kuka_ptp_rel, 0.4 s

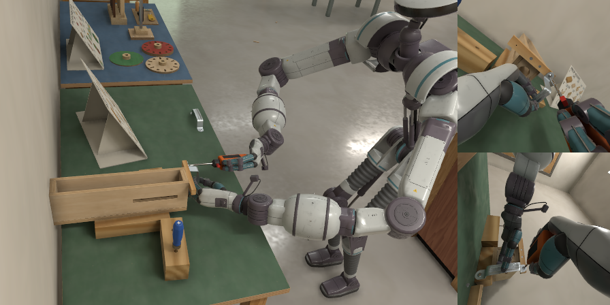R joints 76 29 -87 101 -60 -42 54, 779 122 962, 99 7 -13, 1 87 49, 36, tips 13 30 152, 29 83 155, 7 88 154. L joints 62 41 -55 79 135 -12 0, 870 127 896, 20 -95 -23, -98 -20 0, 2, tips 22 -50 152, 30 -72 154, 6 -74 154. Torso joints 486. Base. Camera 1193 1219 1888, -29 -75 -60, -96 26 13

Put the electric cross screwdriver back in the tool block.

R: PTP_REL {A1 0.31, A2 -0.33, A3 0.48, A4 -1.29, A5 0.30, A6 1.14, A7 0.78}
R: GRIP(20.5)
L: PTP_REL {A1 0.00, A2 -0.16, A3 0.09, A4 -0.31, A5 0.02, A6 -0.19, A7 -0.08}
L: GRIP(0.0)
